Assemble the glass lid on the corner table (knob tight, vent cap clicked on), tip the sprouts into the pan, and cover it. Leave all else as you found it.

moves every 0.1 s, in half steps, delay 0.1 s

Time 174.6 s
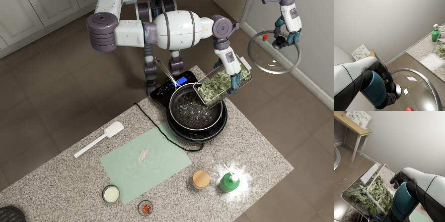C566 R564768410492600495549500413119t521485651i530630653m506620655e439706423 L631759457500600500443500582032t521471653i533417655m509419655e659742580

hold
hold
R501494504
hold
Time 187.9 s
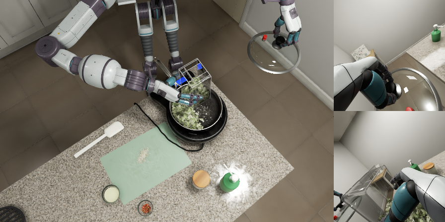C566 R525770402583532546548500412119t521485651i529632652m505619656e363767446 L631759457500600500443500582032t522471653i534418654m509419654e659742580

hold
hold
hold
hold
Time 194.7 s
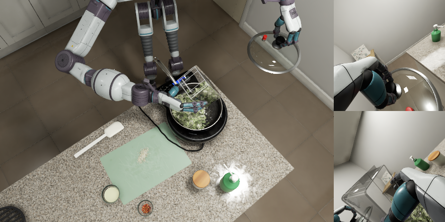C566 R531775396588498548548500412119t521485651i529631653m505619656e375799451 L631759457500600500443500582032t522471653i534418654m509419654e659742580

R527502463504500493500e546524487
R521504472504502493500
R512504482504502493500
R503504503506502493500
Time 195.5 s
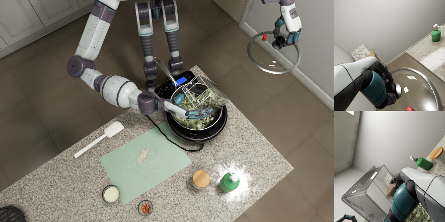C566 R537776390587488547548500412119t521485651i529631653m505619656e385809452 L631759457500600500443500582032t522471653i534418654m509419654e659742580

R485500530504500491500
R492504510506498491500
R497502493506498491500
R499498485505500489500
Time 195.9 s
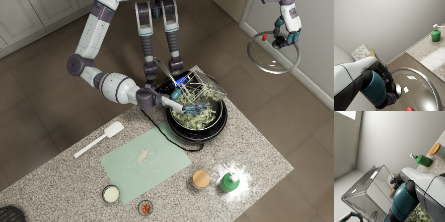C566 R534777396586482547548500412119t521485651i529631653m505619656e383815458 L631759458500600500443500582032t522471653i534418654m509419654e659742580

R499496485504500491500
R496490489504500493500
R493484492503500495500
R492482498503500495500
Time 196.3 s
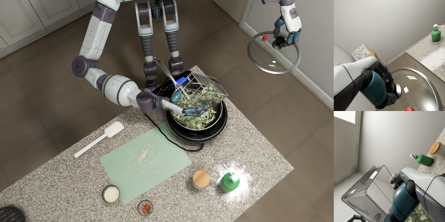C566 R533776393585476547548500412119t521485651i529631653m505619656e387819459 L631759457500600500443500582032t522471653i534418654m509419654e659742580

R490476498503500495500
R489470495e490486492
R489468495t502528505i498472506
R493478496 Lt502469490i497518494
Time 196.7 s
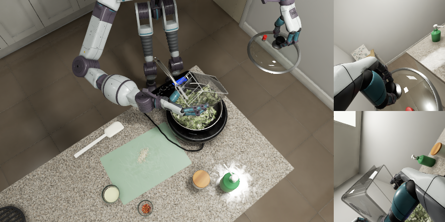C566 R532771392584472546548500412119t521485651i529631653m505619656e387819459 L631759458500600500443500582032t522471653i534418654m509419654e659742580

R496490499
hold
hold
hold
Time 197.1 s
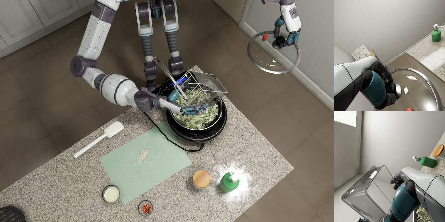C566 R531769392584472546548500412119t521485651i528632652m505619656e386817458 L631759457500600500443500582032t521471653i534418654m509419654e659742580

hold
hold
hold
hold
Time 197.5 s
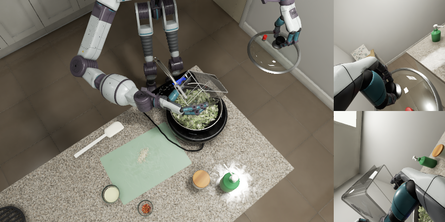C566 R531769392584472546548500412119t521485651i528632652m505619656e386817458 L631759457500600500443500582032t521471653i534418654m509419654e659742580

R507488506496500507500
R514476509490500516500
R522460513484500525500e467400446
R525458516483500531500e468386442
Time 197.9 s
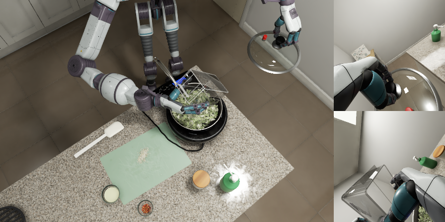C566 R532767392586478547548500412119t521485651i528632652m505619656e383811454 L631759457500600500443500582032t521471653i534418654m509419654e659742580

R529452519482500535500e476378440
R531454519480500537500e486380444
R529458517479500538500e493378449
R527464516479500538500
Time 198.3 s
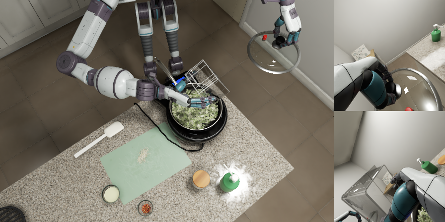C566 R539760396588503548548500412119t521485651i528632652m505619656e379789443 L631759457500600500443500582032t521471653i534418654m509419654e659742580

R524472513480502537500
R523478515480500537500
R523480515480500537500
R526480514480500537500
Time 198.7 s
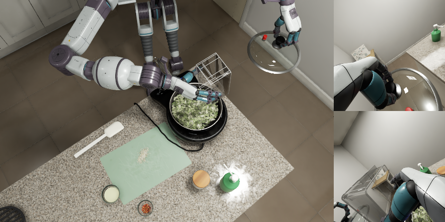C566 R544755399583531546548500412119t521485651i528632652m505619656e380768435 L631759458500600500443500582032t521471653i534418654m509419654e659742580

R526482514480500535500
R525482516481500533500
R520486513484500527500t500528505i500470506e533440479
R512488509490500518500e526454485
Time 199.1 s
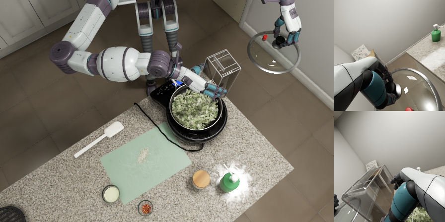C566 R549753401573556540548500412119t522485651i528632652m505619656e387754429 L631759457500600500443500582032t521471653i534418654m509419654e659742580

R503492503494500509500
R500496502497500503500
R498498502
hold
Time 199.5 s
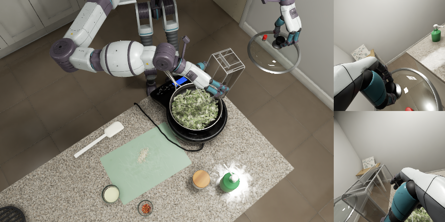C566 R550752402567564536548500412119t521484651i529629653m506619656e390748427 L631759458500600500443500582032t521471653i534418654m509419654e659742580

hold
hold
R463504482507500487500
R428512464514500474500 Lt504468490
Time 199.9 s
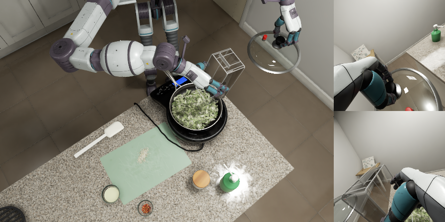C566 R550752402567565536548500412119t521485651i529629653m506619656e391748427 L631759457500600500443500582032t521471653i534418654m509419654e659742580

R404520450517500467500i499474505m500483499
R408518453517500467500e428566550
R418522455517500469500e438564548
R429526462517500471500
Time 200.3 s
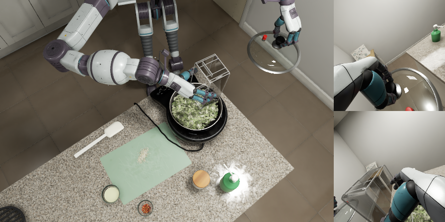C566 R535755394577547542548500412119t521485651i529629653m505619656e376760435 L631759457500600500443500582032t522471653i534418654m509419654e659742580

R436530466516500475500
R439530468513500476500
R443530469513500476500
R448534474513500476500
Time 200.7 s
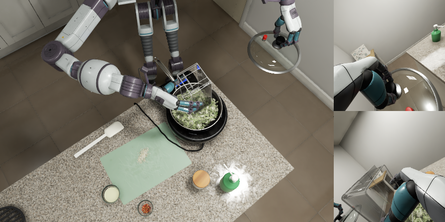C566 R522759387584529546548500412119t521485651i529629653m505619656e368774444 L631759458500600500443500582032t522471653i534418654m509419654e659742580

R454534476513500478500
R460538479511498480500
R463540482510500482500e503562531
R467542484510500484500e504556529
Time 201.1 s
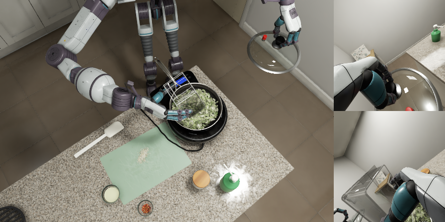C566 R512766381587512547548500412119t521485651i529629653m505619656e367788451 L631759457500600500443500582032t522471653i534418654m509419654e659742580

R470532485507500485500e507548524
R479526491507498487500
R495514495
R510510500503500495500
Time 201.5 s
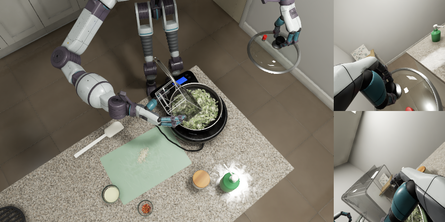C566 R506772378588501548548500412119t521485651i529629653m505619656e368798456 L631759457500600500443500582032t522471653i534418654m509419654e659742580

R522504501
R532504505503500497500
R536500506
R533504509503500497500
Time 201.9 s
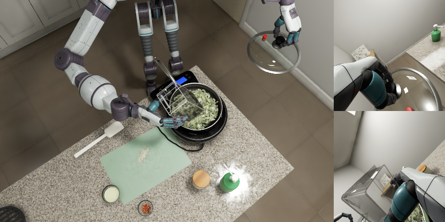C566 R510774378588498548548500412119t521485651i529629653m505619656e371801456 L631759458500600500443500582032t522471653i534418654m509419654e659742580

R526502514
R520502521501500496500
R516500528501500496500
R514502532503500495500
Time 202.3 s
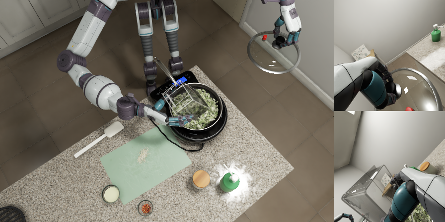C566 R515774381588496548548500412119t521485651i529629653m505619656e374803455 L631759457500600500443500582032t522471653i534418654m509419654e659742580

R511502533e491508512
R511502533503500495500e492506510
R512500529e496508507
R515502524503500495500e505512507
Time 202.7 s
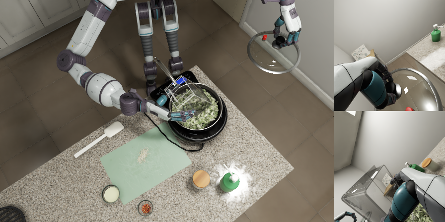C566 R518774387588493548548500412119t521485651i529629653m505619656e372804457 L631759457500600500443500582032t522471653i534418654m509419654e659742580

R519500514
R523502507503498495500
R527504500503498495500
R528504494503500495500
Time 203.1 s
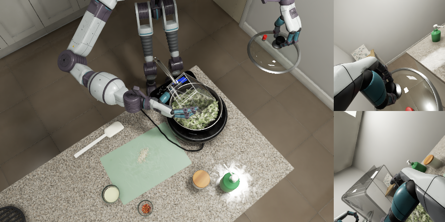C566 R522775390587490548548500412119t521485651i529629653m505619656e374806457 L631759458500600500443500582032t522471653i534418654m509419654e659742580

R531500490503502495500
R530502492503500495500
R527502498503500495500
R524504503503500495500
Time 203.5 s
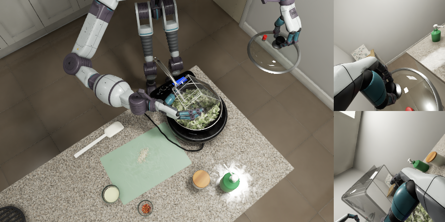C566 R528775388587487548548500412119t521485651i529629653m505619656e380810455 L631759457500600500443500582032t522471653i534418654m509419654e659742580

R522504513503502495500
R520502523501500494500
R515500526501500494500
R511498523
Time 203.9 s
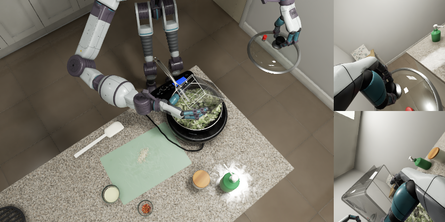C566 R532776390586483547548500412119t521485651i529629653m505619656e384813456 L631759457500600500443500582032t522471653i534418654m509419654e659742580

R508488518t499528505i500475505
R506474511500500502500
R507460506497500505500e480446469
R511448506494500511500e474422458
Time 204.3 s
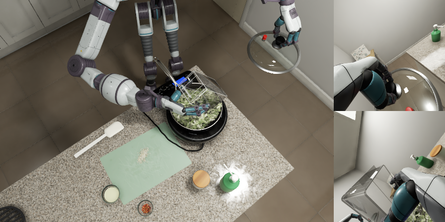C566 R534774393586483547548500412119t520485651i530629653m505619656e383812455 L631759457500600500443500582032t522471653i534418654m509419654e659742580

R514440509490500516500e476406452
R514442509489500520500e480404453
R509460506492500517500e486434468
R502484502e494472489
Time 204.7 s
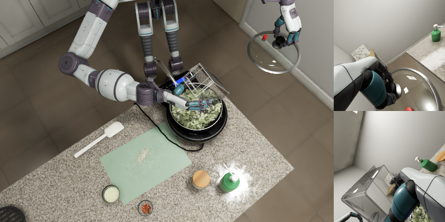C566 R537764395588494548548500412119t520485651i530629653m505619656e379795446 L631759457500600500443500582032t522471653i534418654m509419654e659742580

Re498494500
Rt502528505i498475505
hold
hold
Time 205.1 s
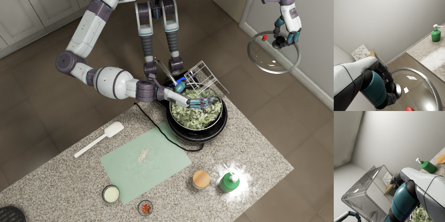C566 R537762395588498548548500412119t520485651i529629653m505619656e378791445 L631759457500600500443500582032t522471653i534418654m509419654e659742580

hold
hold
R511476506494500511500e495448478
R520456513486500526500e494400460
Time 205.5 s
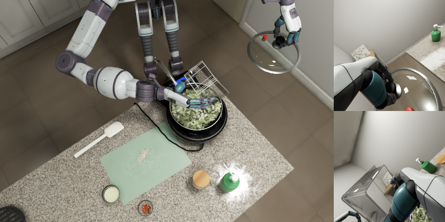C566 R537762395588498548548500412119t521485651i528629653m505619656e378791445 L631759458500600500443500582032t522471653i534418654m509419654e659742580

R525444516481500533500e496372454
R523464515482500535500e500382461
R522470513481500533500e507392467
R520474511481500533500
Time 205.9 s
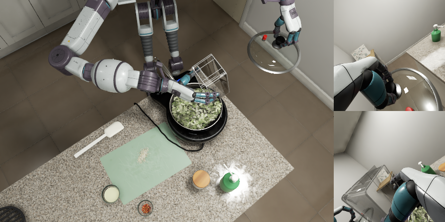C566 R542755398586520547548500412119t521485651i528629653m505619656e378770437 L631759458500600500443500582032t522471653i534418654m509419654e659742580

R520476513481500533500
R520484513483500533500
R522488513483500529500
R520492511484500527500
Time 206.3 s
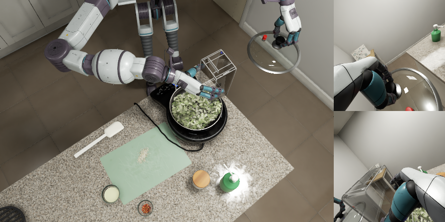C566 R546752400578544543548500412119t521485651i528629653m505619656e382754432 L631759457500600500443500582032t522471653i534418654m509419654e659742580

R520496513486500526500 Lt502468490
R518498512487502524500
R510500508490500516500e521466490
Re509480496
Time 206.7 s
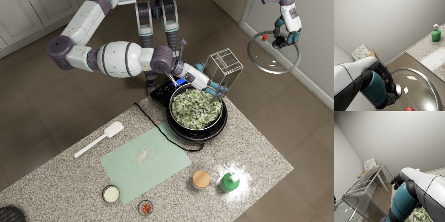C566 R550752402569562538548500412119t521485651i528629653m505619656e388745428 L631759457500600500443500582032t521471653i534418654m509419654e659742580

R498498500
hold
hold
hold
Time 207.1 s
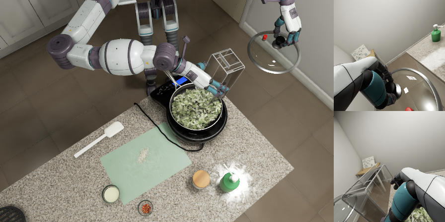C566 R550752402567565536548500412119t521485651i528629653m505619656e389742427 L631759457500600500443500582032t521471653i534418654m509419654e659742580

hold
hold
hold
hold
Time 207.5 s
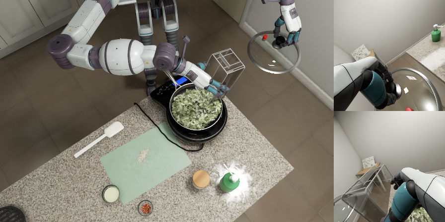C566 R551752402567565536548500412119t521485651i528629653m505619656e389742427 L631759458500600500443500582032t521471653i534418654m509419654e659742580

hold
hold
hold
hold
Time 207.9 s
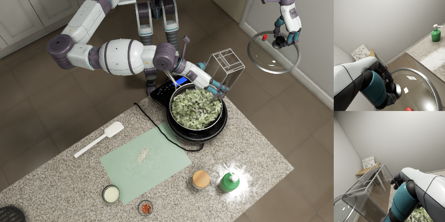C566 R550752402567565536548500412119t521485651i528629653m505619656e389742427 L631759457500600500443500582032t521471653i534418654m509419654e659742580

hold
hold
hold
hold
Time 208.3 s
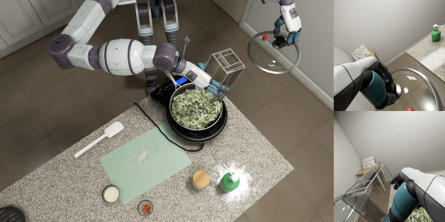C566 R550752402567565536548500412119t521485651i528629653m505619656e389742427 L631759457500600500443500582032t521471653i534418654m509419654e659742580

hold
hold
hold
hold
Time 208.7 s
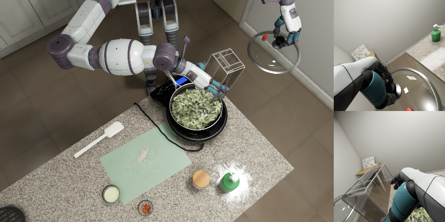C566 R550752402567565536548500412119t521485651i528629653m505619656e389742427 L631759457500600500443500582032t521471653i534418654m509419654e659742580

Lt504468490
hold
hold
hold
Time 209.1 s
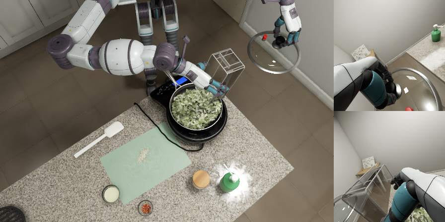C566 R550752402567565536548500412119t521485651i528629653m505619656e389742427 L631759457500600500443500582032t521471653i534418654m509419654e659742580

hold
hold
hold
hold
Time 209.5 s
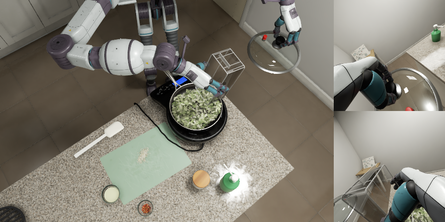C566 R550752402567565536548500412119t521485651i528629653m505619656e389742427 L631759457500600500443500582032t521471653i534418654m509419654e659742580

hold
hold
hold
hold
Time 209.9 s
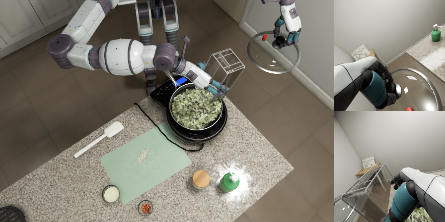C566 R550752402567565536548500412119t521485651i528629653m505619656e389742427 L631759457500600500443500582032t521471653i534418654m509419654e659742580

hold
hold
hold
hold
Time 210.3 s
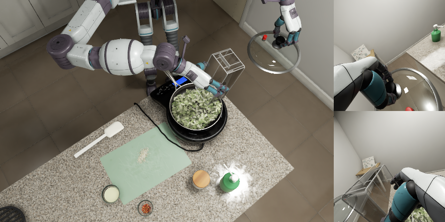C566 R550752402567565536548500412119t521485651i528629653m505619656e389742427 L631759457500600500443500582032t521471653i534418654m509419654e659742580

hold
hold
hold
hold
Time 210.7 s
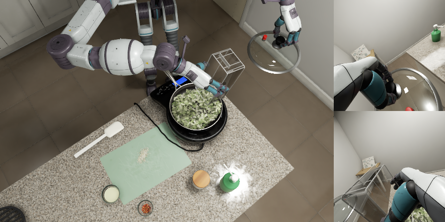C566 R550752402567565536548500412119t521485651i528629653m505619656e389742427 L631759457500600500443500582032t521471653i534418654m509419654e659742580

hold
hold
hold
hold
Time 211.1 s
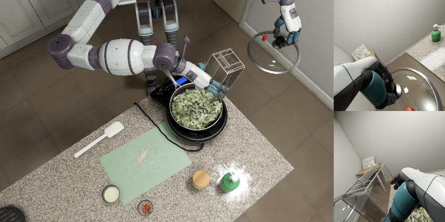C566 R550752402567565536548500412119t521485651i528629653m505619656e389742427 L631759457500600500443500582032t521471653i534418654m509419654e659742580

hold
hold
hold
hold
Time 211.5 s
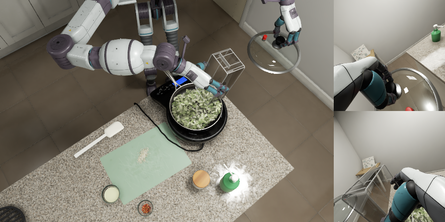C566 R550752402567565536548500412119t521485651i528629653m505619656e389742427 L631759457500600500443500582032t521471653i534418654m509419654e659742580

hold
hold
hold
hold
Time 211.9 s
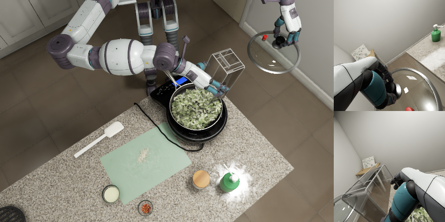C566 R550752402567565536548500412119t521485651i528629653m505619656e389742427 L631759457500600500443500582032t521471653i534418654m509419654e659742580

hold
hold
hold
hold
